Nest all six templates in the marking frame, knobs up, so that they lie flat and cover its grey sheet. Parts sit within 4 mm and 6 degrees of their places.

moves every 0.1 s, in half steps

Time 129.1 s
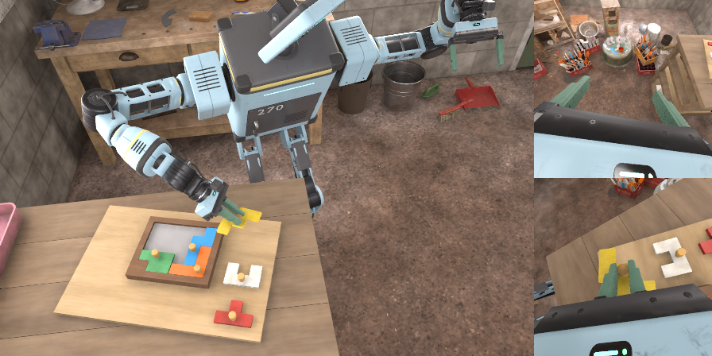C547 R464739437568571482474501404018e369678492 L640677516502562422401514509110e635706603

R452500488501536502500e467528542
R452502488501536502500e469536541
R450502488501536502500
R452500489500536500500
R452502489500538500500
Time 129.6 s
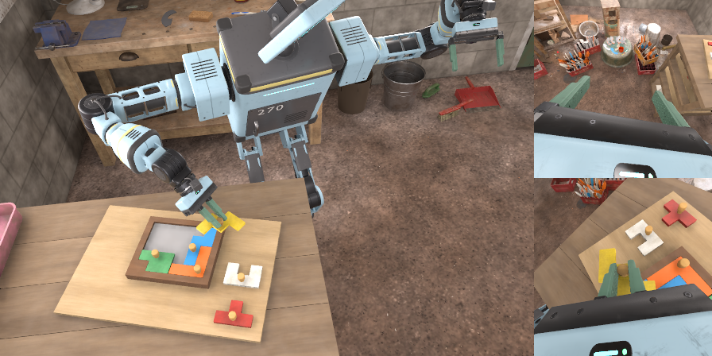C547 R452739434559572463446502416018e360693504 L640677516502562422401514509110e635706603

R452502489501538502500
R450502488501536502500
R450502488501536502500
R450502490501536502500
R449502491501538502500
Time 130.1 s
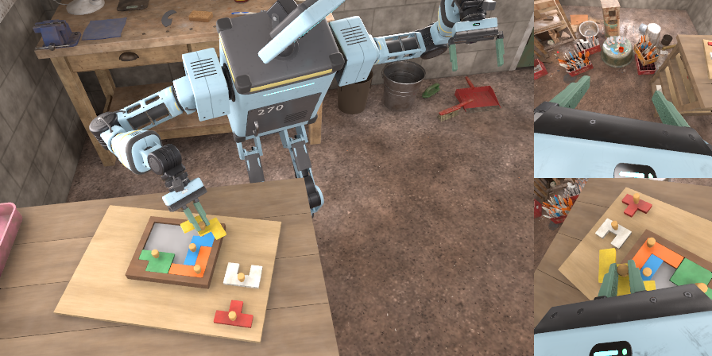C547 R438739431540572444418502443018e360715512 L640677516502562422401514509110e635706603

R447502492500538500500e501524519
R449502491500536500500
R449502493501536502500
R449502493501536502500
R449504493500536500500
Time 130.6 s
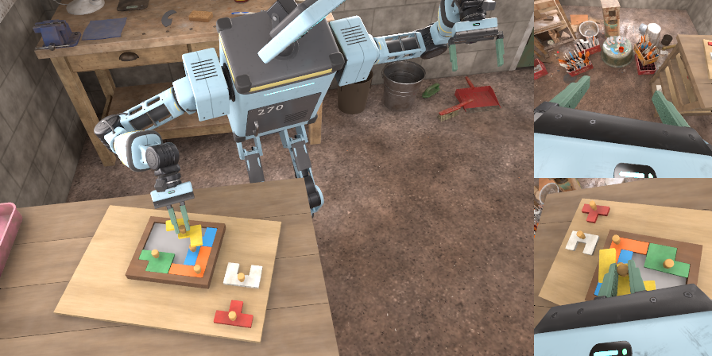C547 R423740428518573434403501475018e360720516 L640677516502562422401514509110e635706603

R449508493500536500500
R452522494501534502500
R457540496501530502500
R472546496498520501500
R487542499498510501500
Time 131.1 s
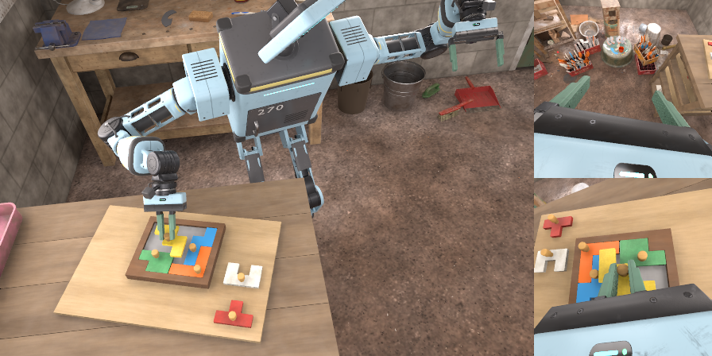C547 R412748427498573432400501503018e361725518 L640677516502562422401514509110e635706603

R496530502
R500518500
hold
hold
hold
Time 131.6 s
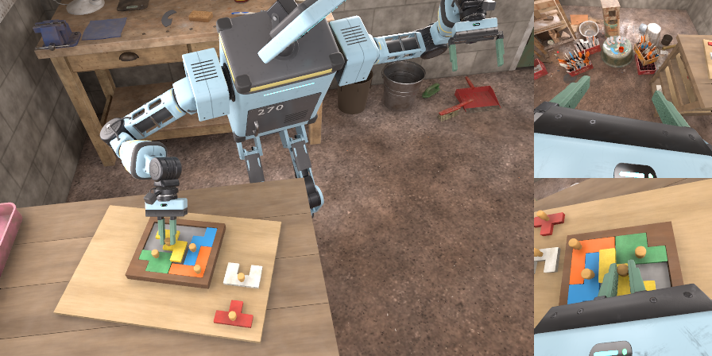C547 R411752427497573432400501505018e361727520 L640677516502562422401514509110e635706603

R504502500499500498500
R506504500498498496500
R504506500
R503506501
R500508500
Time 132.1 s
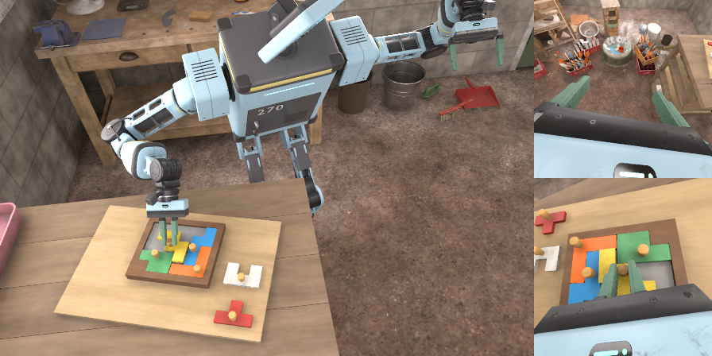C547 R412754427499572431400502504018e361728520 L640677516502562422401514509110e635706603

R500508500
R500510500
R500508500498502501500
R499506498
R501504497
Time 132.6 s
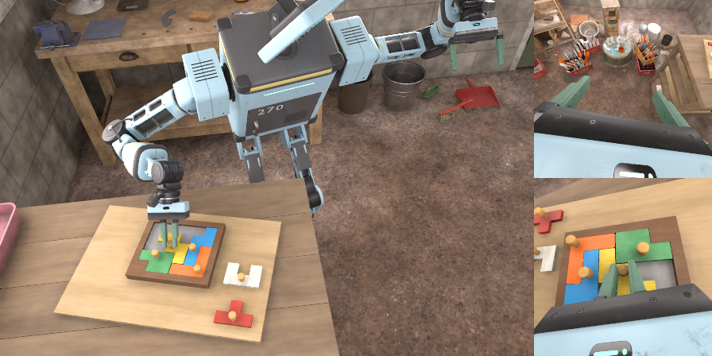C547 R412756427498572430400502505018e362729521 L640677516502562422401514509110e635706603

hold
hold
R500500500500500500510
hold
hold
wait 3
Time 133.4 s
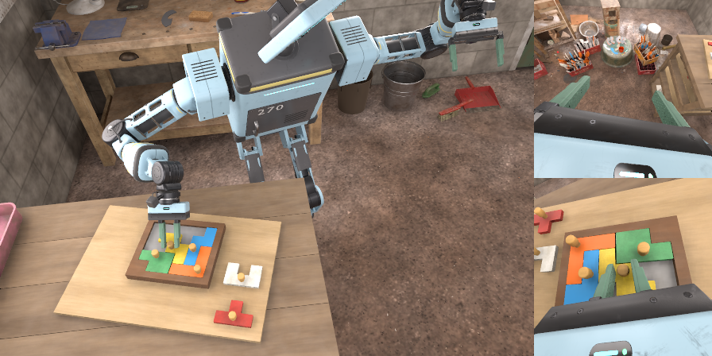C547 R412756427498572430400502505028e362729521 L640677516502562422401514509110e635706603

R499484492498506501500e498484484
R499468483496512500500e496472469
R507468480496514500500e496458458
R512476478496514502500e497450451
R512478478496514502500e503452449
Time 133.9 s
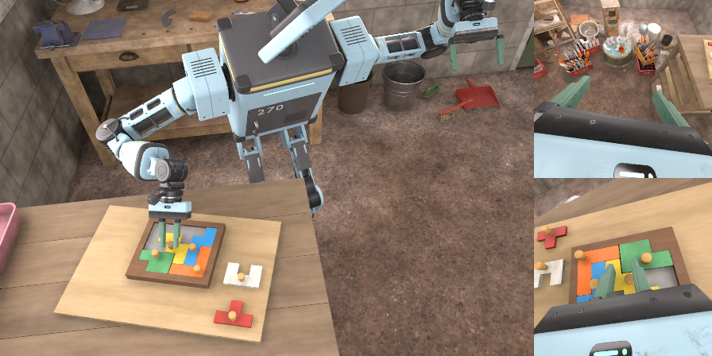C547 R414750422491570429401502514028e361721512 L640676516502562422401514509110e635706603

R512480478497514499500e507462454
R512484476497516499500e519504457
R517488473498516501500e537548454
R527494471498516501500e552568448
R531492470498516501500
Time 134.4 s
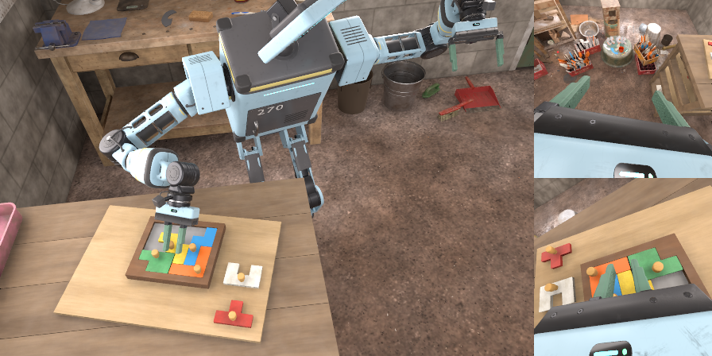C547 R419746415481568429404502529028e369725499 L640677516502562422401514509110e635706603

R535494464500518500509
R549498451500524500500e591548423
R565504443500530500500e601520408
R572506438500532500500e599490409
R572506438500532500500e597474416
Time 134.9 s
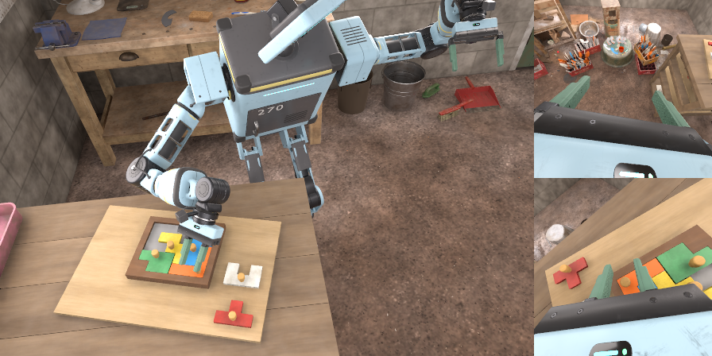C547 R432746403466568435412502548037e393733477 L640677516502562422401514509110e635706603

R572506440500530500500e599464424
R571506442502530499500e600456433
R571508440502530499500e605450441
R569512441501528497500e610448452
R561512449499524498500e605450465
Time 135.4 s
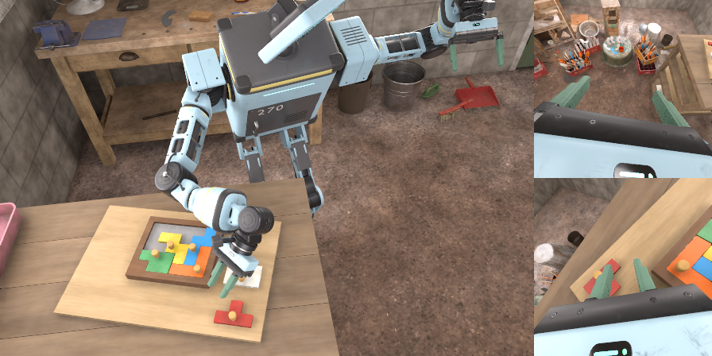C547 R454748385447569451432500573037e422721459 L640677516502562422401514509110e635706603

R551514455499522498500e601452478
R536520466501516497500e583464487
R522520474501510497500e559478497
R508520484499504498500e530490499
R500516494e506494498
